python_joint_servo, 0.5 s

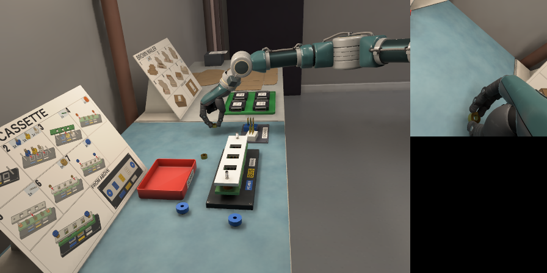R joints 76 56 -77 58 78 -51 7, 688 -446 895, -1 0 -100, 100 -7 -1, 12, tips 15 31 124, 24 57 125, 7 59 125, -10 43 56, -22 42 51. Torso joints 656. Base. Camera 542 588 1325, 16 -90 -42, -99 -13 -9
arm.servo_j([1.335, 0.979, -1.347, 1.012, 1.370, -0.888, 0.121])
arm.gripper.move(0.012)
arm.move_thumb(0.015, 0.031, 0.124)
arm.move_index(0.024, 0.057, 0.125)
arm.move_middle(0.007, 0.059, 0.125)
arm.move_ring(-0.010, 0.043, 0.056)
arm.move_little(-0.022, 0.042, 0.051)
torso.move(0.656)
base.move(0.000, 0.000, 0.000)

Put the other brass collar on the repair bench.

arm.servo_j([1.274, 0.950, -1.337, 0.948, 1.380, -0.820, 0.081])
arm.gripper.move(0.000)
arm.move_thumb(0.016, 0.039, 0.122)
arm.move_index(0.023, 0.053, 0.124)
arm.move_middle(0.006, 0.054, 0.123)
arm.move_little(-0.021, 0.042, 0.051)
